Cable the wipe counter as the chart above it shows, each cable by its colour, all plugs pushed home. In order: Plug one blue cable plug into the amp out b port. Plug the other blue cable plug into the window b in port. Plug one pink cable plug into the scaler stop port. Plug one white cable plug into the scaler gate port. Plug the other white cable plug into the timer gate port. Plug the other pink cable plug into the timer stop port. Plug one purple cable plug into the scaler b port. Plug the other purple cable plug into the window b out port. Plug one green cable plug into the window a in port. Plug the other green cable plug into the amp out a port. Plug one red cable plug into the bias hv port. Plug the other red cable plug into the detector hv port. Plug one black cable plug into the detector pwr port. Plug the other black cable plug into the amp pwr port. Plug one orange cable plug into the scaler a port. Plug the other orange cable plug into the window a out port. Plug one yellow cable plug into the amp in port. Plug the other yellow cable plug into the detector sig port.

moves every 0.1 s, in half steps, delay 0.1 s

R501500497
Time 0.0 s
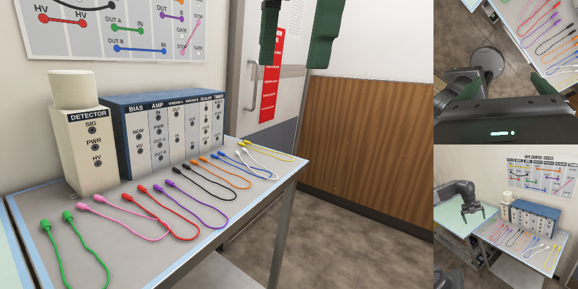C521 R522501325500600500475500597110e586426261

B499496499
B496485497
R499500503 B491470493
B487457490
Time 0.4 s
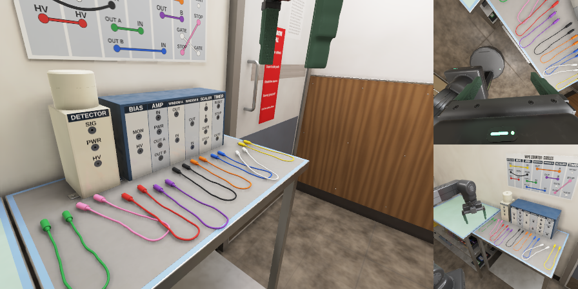C521 R522501329500600501476499597110e586426263

B485449489
B484446488
B485449488
B487455490
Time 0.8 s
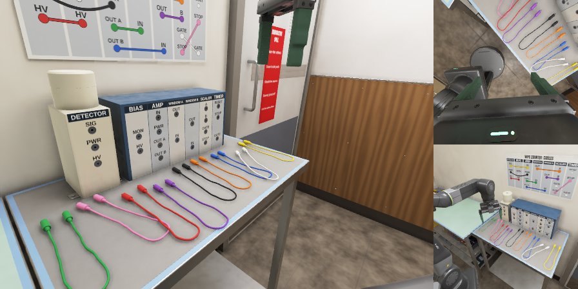C521 R526501357500600500479500598110e587426286

B490466492
B494479495
hold
hold
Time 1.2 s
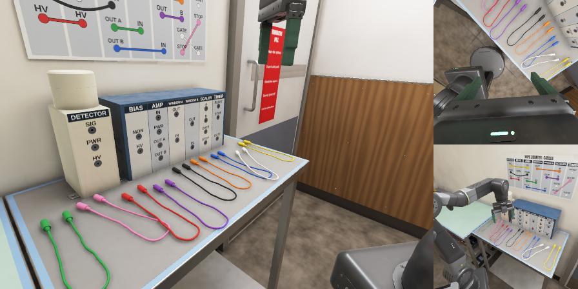C521 R528501372500600500481500598110e588426303

hold
hold
hold
hold
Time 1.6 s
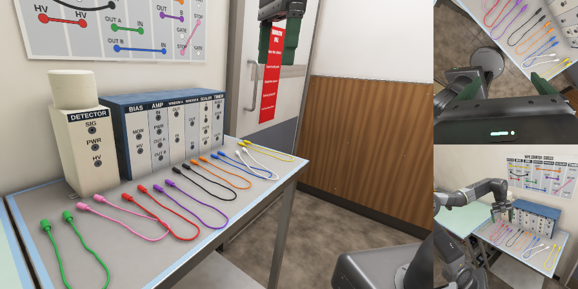C521 R528501371500600500481500598110e588426303

hold
hold
R501504497
R499518498e500518500
R499534498e500536500
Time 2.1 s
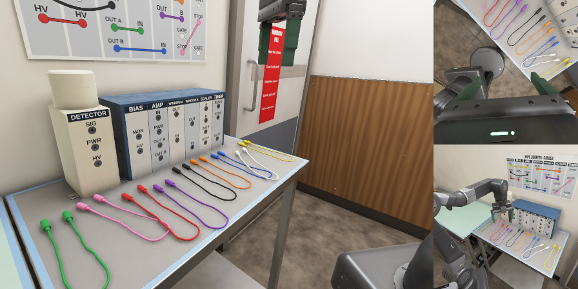C521 R528502371500600500481500598110e588426303

R500546500e500544500
R502550499e498542501
R501546497e500540500
R499538498e500540500
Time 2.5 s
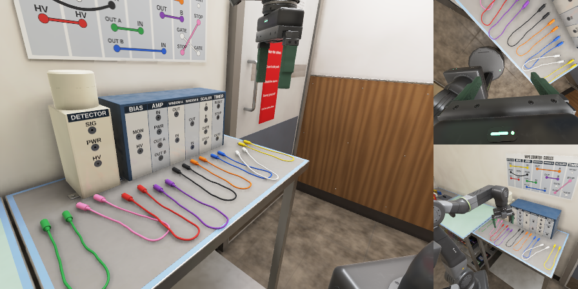C521 R528513372500600500481500598110e588434303

R499536498e500540500
R501538497e500540500
R501540497e500540500
R502532499e502540499
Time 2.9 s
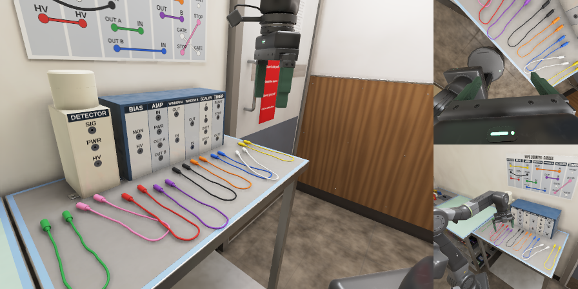C521 R528521371500600500481500598110e588443303

R500518500e502532499
hold
hold
R501500497
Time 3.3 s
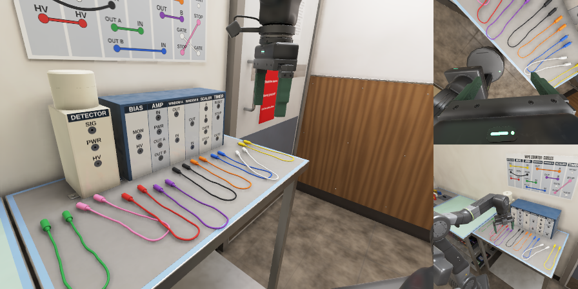C521 R528525372500600500481500598110e588450303

hold
hold
R494498501500508504500
R487496504498516510500
R481496507498522514500
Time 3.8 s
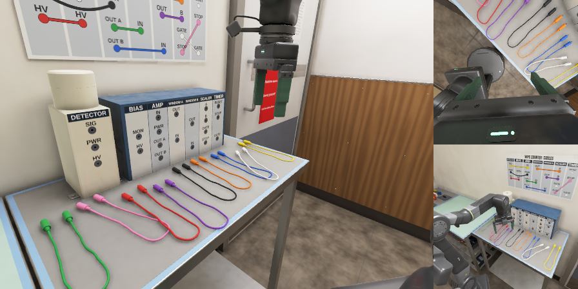C521 R527525372499600500483500599110e588449303

R478496509500528518500
R476494510501530520500
R476496510501530520500
R474498511501530520500
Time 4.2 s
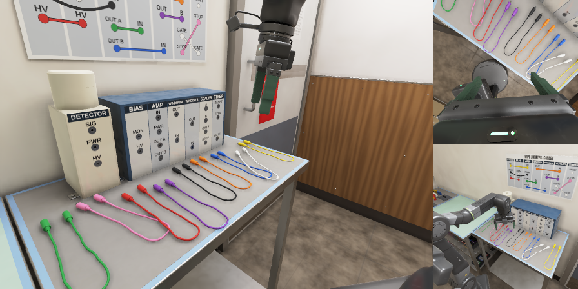C521 R523524374486599501503500600110e589449303

R474498511503530519500
R476498510504530518500
R475500508505530520500
R475500508507530519500
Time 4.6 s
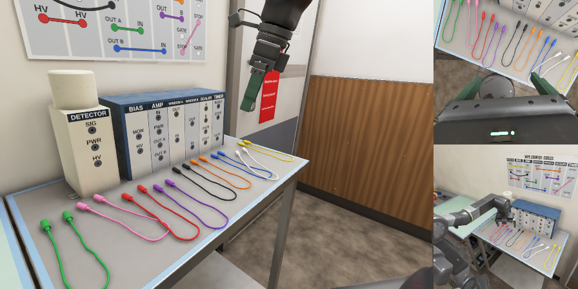C521 R517523377473596508527500596110e590449301

R476500510509530518500
R473500509509530518500
R475502508509530518500
R476502510510530515500
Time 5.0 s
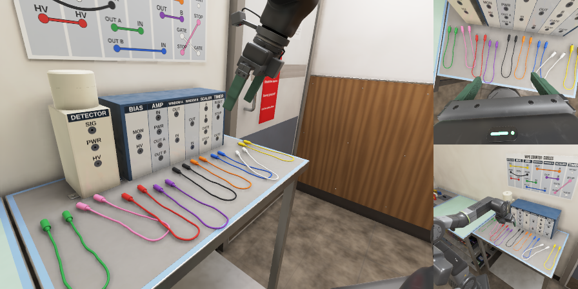C521 R511524379463591521548500588110e593449299

R478502511511526513500
R485500505507516510500
R494500501505508506500
R497500499504506503500
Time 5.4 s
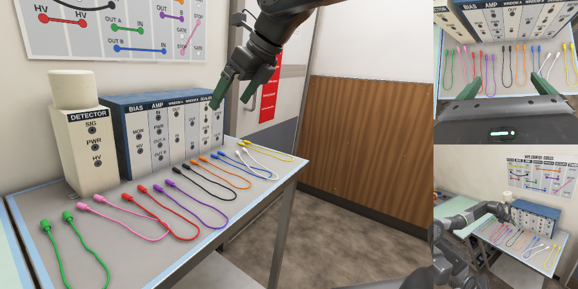C521 R507524381459585534564500577110e594449299

hold
R500500500
hold
hold
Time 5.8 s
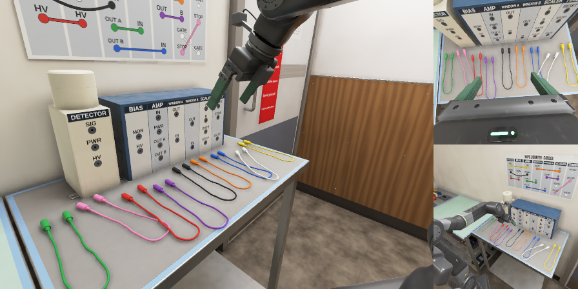C521 R506524381459584536566500575110e594449299

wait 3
R501500497
hold
hold
R499498498
hold
R499500503500500500491
R498506523
R494512547499502498475
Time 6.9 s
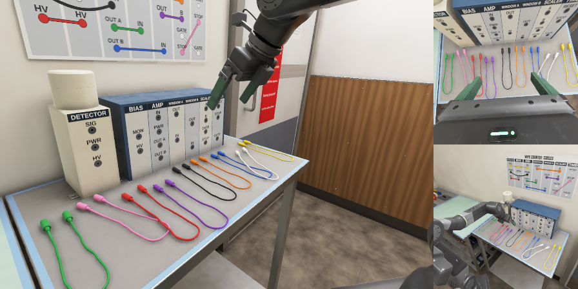C521 R506524382459584536566500575110e594449299

R490522574
R487532591497500499460
R487542596497502499500
R488548593499502498486
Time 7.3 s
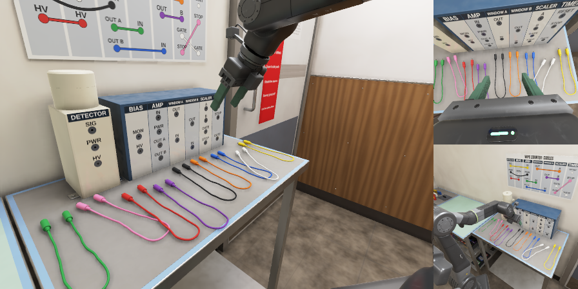C521 R504530399460585534566501575070e583450308

R490556588
R491562580499502498489
R492570573
R492576569500502500491
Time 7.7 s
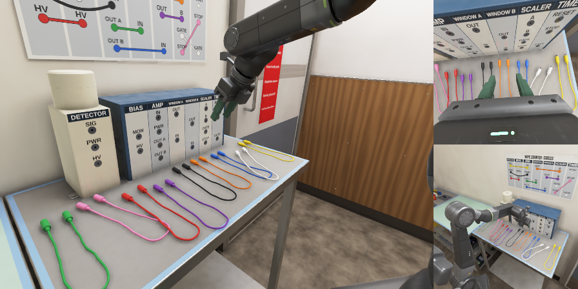C521 R502543419462586534567501574045e569454324

R494582563
R494584556502500499493
R496584546501500497500
R496578538
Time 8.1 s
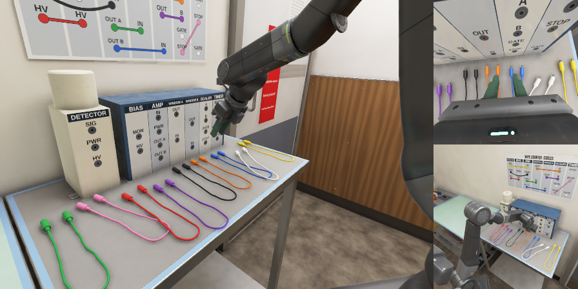C521 R500562433463586534567500574029e559462340

R498554523500502500500
R498528510
R499510503
R501504502
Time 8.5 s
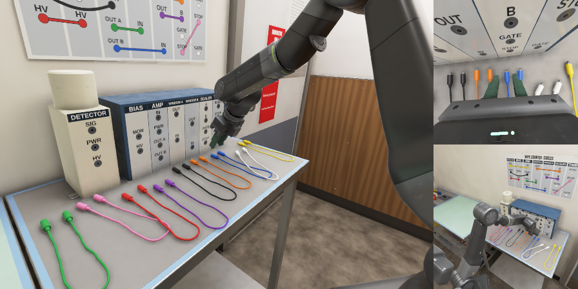C521 R499573438463587534568500573029e553468349

R500502500
hold
hold
hold
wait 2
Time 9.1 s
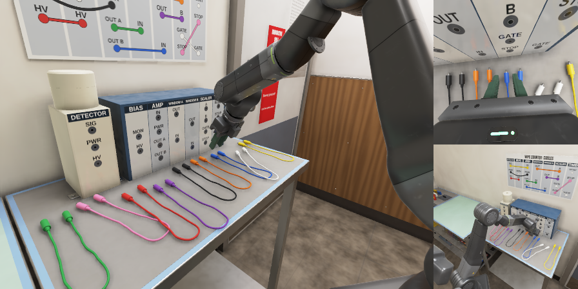C521 R499574438463587534568500573029e553468350

hold
R504496498
hold
R501498497
hold
R499502498
R502520499
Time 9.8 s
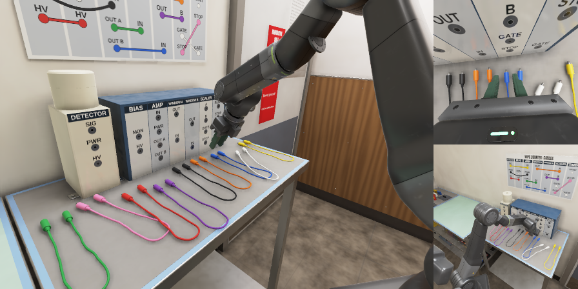C521 R499573438463587534568500573029e553468349

R502540499
R500546500
R500542500
R502528499
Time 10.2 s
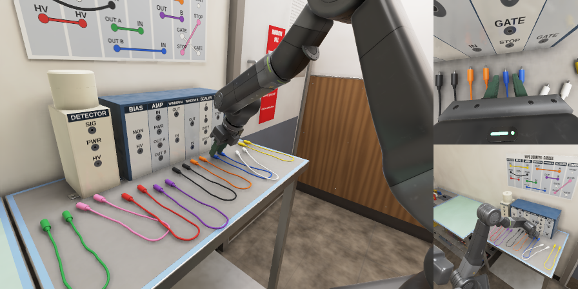C521 R499582438463587534568500573029e551471353

hold
R501500497
R501500497500500500471
hold
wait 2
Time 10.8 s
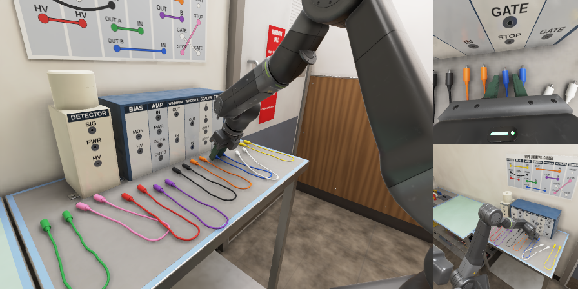C521 R499584438463587534568500573029e550472354

hold
hold
hold
hold
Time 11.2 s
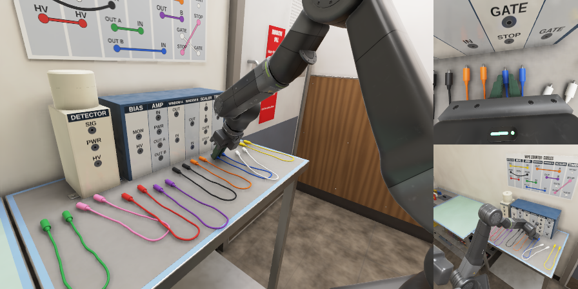C521 R500584438463587534568500573012e550472354

R502474495
R505446491
R517422476
R527412460
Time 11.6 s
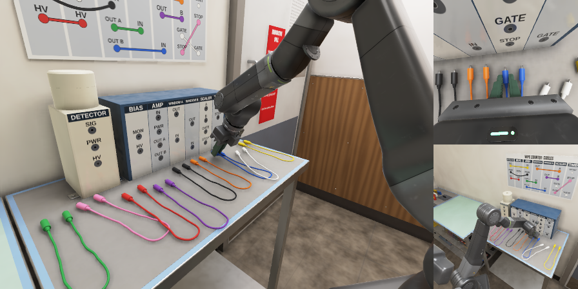C521 R500579437463587534568500573012e552470351

R528408448500498500500
R523410444
R511414437
R498418432500498500500
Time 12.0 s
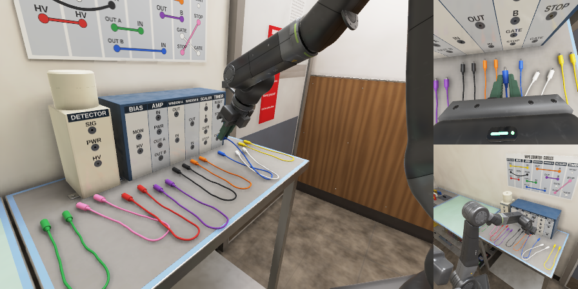C521 R505560427463587534568500574012e562459337

R486424427
R474430426
R452446430500498500500
R430466441
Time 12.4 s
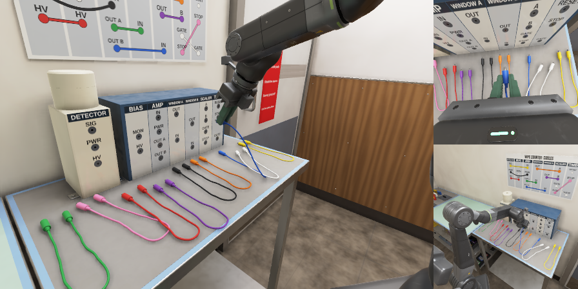C521 R502543411463586534567500574012e570453321

R415500464
R410534484498498501500
R419562498
R435580499
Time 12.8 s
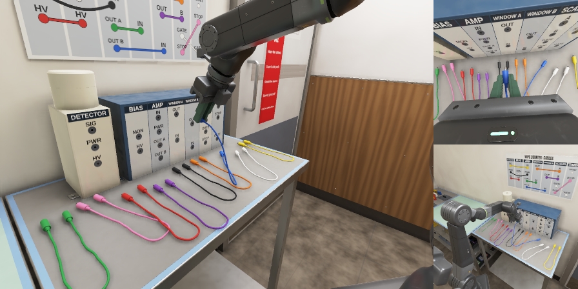C521 R485542403463587533566500575012e564454321

R448590499
R457594499
R465592497500498500500
R472584498
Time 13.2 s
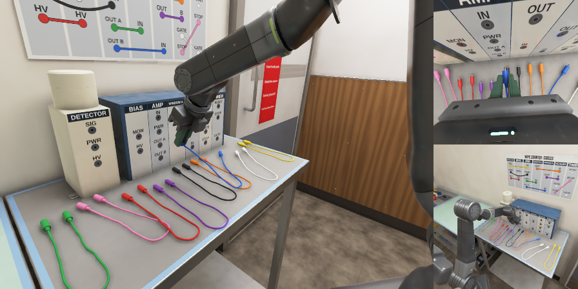C521 R472562403462587532566501575012e549461329

R483558497
R494530496
R499510498
R500504500
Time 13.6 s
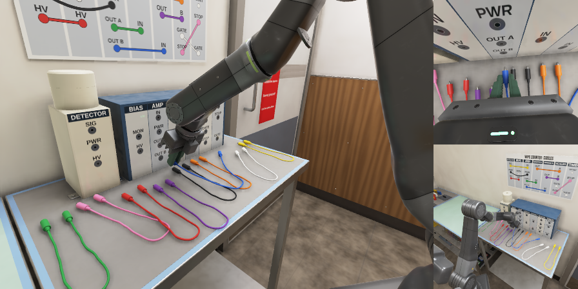C521 R467575403462587532565500576012e540467333

hold
R502500499
hold
hold
hold
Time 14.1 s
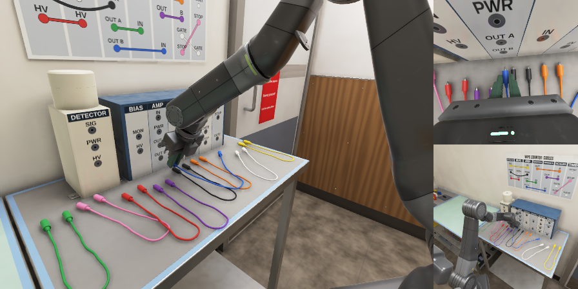C521 R467576403462587532565500576012e540467333

R490496507503500501500
R478496518
R476500519
R479498517
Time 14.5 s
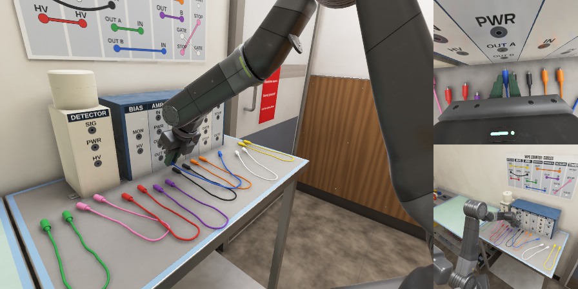C521 R464576406462587533565500576012e538468334

R483496515
R487498513501500502500
R487498513
R485496514504500503500
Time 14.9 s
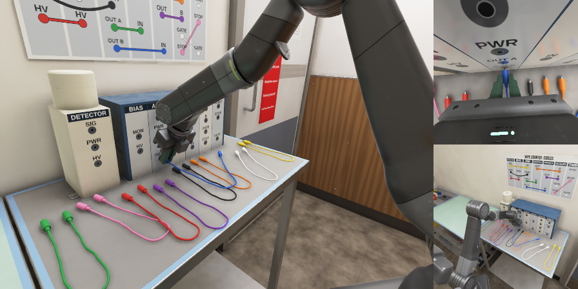C521 R460576409462587533565500576012e535471337

R483496515504500504500
R481496516
hold
hold
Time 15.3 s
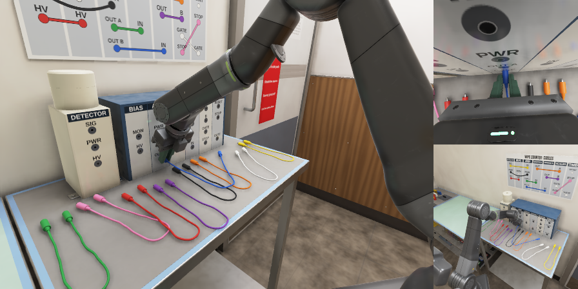C521 R459576410462587533565500576012e534472338

R496496502504500503500
R504496496501500502500
R506496495
hold
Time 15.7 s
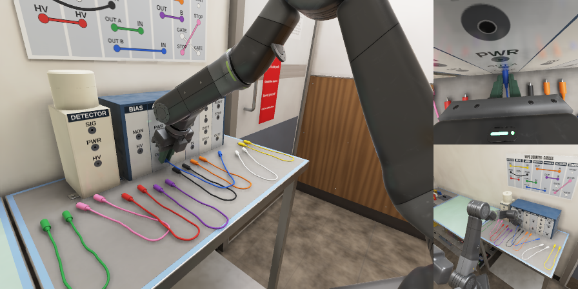C521 R459576410462586533565500576012e534472337

hold
R506496495500500500516
hold
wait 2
R504498498
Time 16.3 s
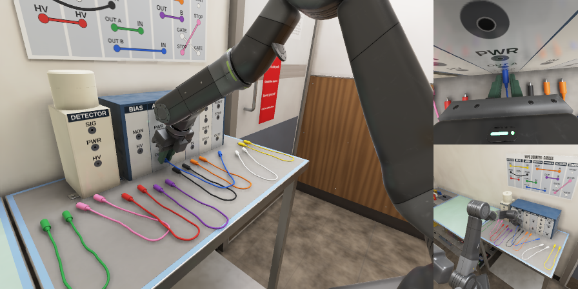C521 R459576410461586533565500576028e535471337

hold
R509488496
R522466489500502500500
R539450503500512500500
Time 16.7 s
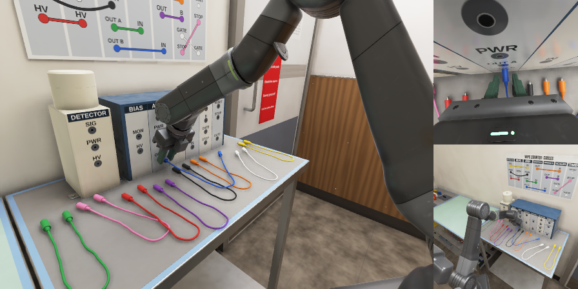C521 R460575409462586533565500576028e536471337

R559446529500524500500
R570456552500532500500
R573470562500534500500
R574484564500536500500
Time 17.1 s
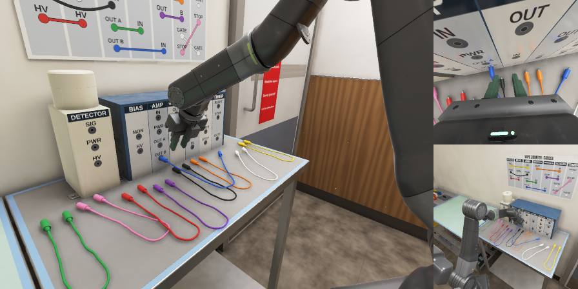C521 R471565415467586538576500565028e544466335

R574490564502538499500
R574494564502536499500
R574496564500536500500
R571498563500536500500
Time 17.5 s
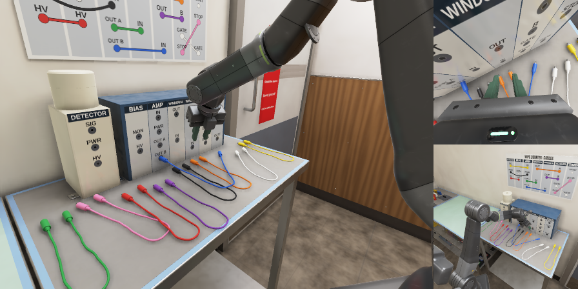C521 R488563429479586546591500541028e548465339

R569500557500534500500
R554500545502526499500
R533498526502516499500
R515498513500508500500
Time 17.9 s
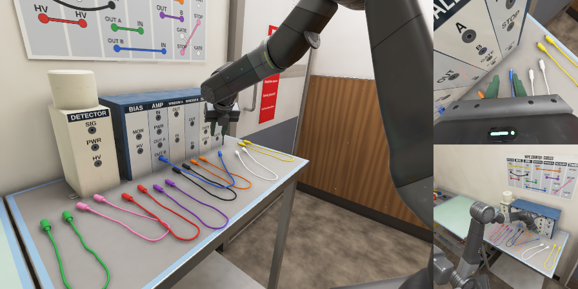C521 R502563442491586549598500518028e550467345

R509500505500504500500
R505500502
hold
hold
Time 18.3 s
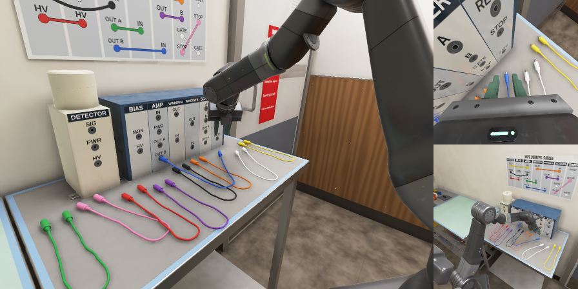C521 R504563444493586550599500514028e550468346

hold
R502522499
R502546499
R500568500
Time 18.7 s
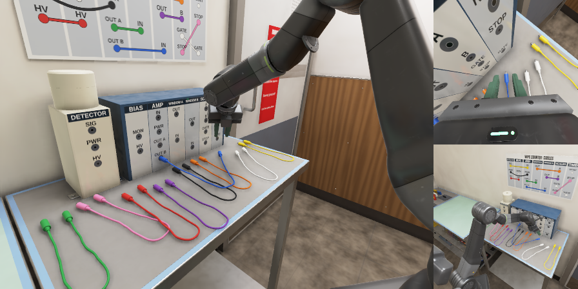C521 R505567444493586550599500514028e549468347

R500576500
R502568499
R501550497
R503528496
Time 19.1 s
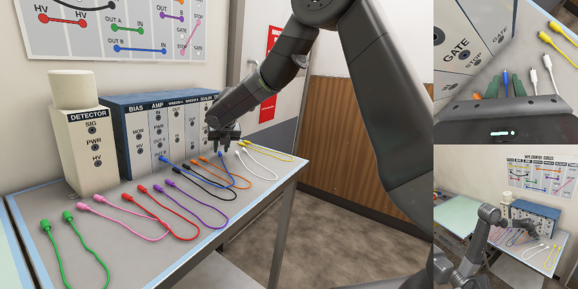C521 R504582445493586550599500514028e545474353

R501510497
hold
hold
R502498499499500498472
hold
